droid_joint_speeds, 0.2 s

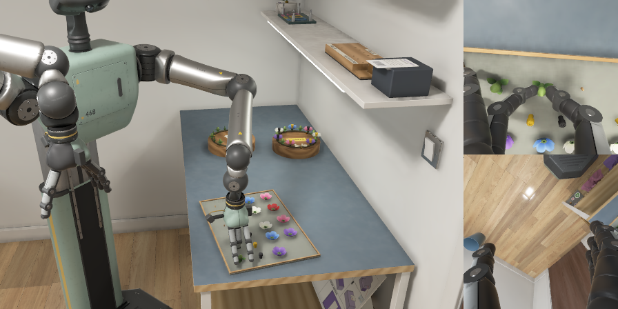R joints -15 135 26 124 -66 37 59, 421 -326 393, 0 0 -100, 0 100 0, 126, tips 0 -75 145, 23 74 147, 0 74 147, -23 74 147. L joints 81 24 -111 84 -65 -5 114, 529 137 28, -1 0 -100, -80 60 1, 8, tips 0 15 145, 23 -92 138, 0 -10 146, -23 -97 134. Torso joints 829. Base. Camera 1249 -820 944, -54 71 -45, 80 60 -1

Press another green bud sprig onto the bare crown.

[0.00, 0.00, 0.00, 0.00, 0.00, 0.00, 0.00, 0.00, 0.000, 0.000, 0.000, 0.000, 0.000, 0.000, 0.000, 0.000, 0.000, 0.000, 0.000, 0.000, 0.07, 0.05, 0.05, 0.11, -0.09, 0.02, 0.05, 1.00, 0.000, -0.006, -0.001, 0.000, 0.012, 0.011, 0.000, 0.000, 0.000, 0.000, 0.025, 0.016, 0.000, 0.000, 0.000, 0.00]
